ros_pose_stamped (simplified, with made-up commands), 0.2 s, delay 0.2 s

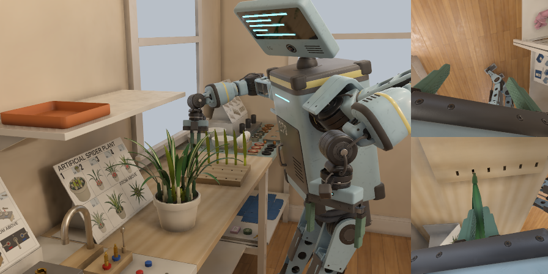R 385 -458 183, 6 23 -97, -97 25 0, 16. L 137 524 227, -1 2 -100, 63 -78 -2, 110. Base. Camera 517 1375 686, -9 -97 -24, -99 10 -2
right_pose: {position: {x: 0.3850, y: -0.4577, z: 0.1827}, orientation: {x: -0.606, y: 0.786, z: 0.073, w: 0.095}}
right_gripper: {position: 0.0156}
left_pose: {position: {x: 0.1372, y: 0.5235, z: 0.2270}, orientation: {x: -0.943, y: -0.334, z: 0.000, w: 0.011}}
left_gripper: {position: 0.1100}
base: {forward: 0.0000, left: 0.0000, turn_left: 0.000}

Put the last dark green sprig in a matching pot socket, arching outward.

right_pose: {position: {x: 0.3597, y: -0.4238, z: 0.2467}, orientation: {x: -0.699, y: 0.704, z: 0.088, w: 0.087}}
right_gripper: {position: 0.0091}
left_pose: {position: {x: 0.1371, y: 0.5236, z: 0.2270}, orientation: {x: -0.943, y: -0.334, z: 0.000, w: 0.011}}
